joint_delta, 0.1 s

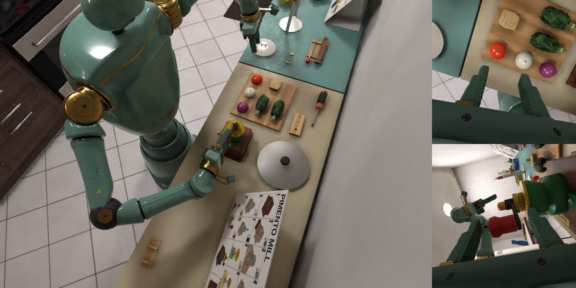R joints 59 50 -78 102 -22 43 -31, 446 -51 169, 4 100 0, 0 0 -100, 66. L joints 99 80 -78 130 -130 115 19, 390 352 238, 23 4 -97, 14 -99 0, 44. Torso joints 341. Base. Camera 618 -412 940, -23 37 -90, 90 44 -5

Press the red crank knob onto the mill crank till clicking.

R497512503499498515494500 B500500500
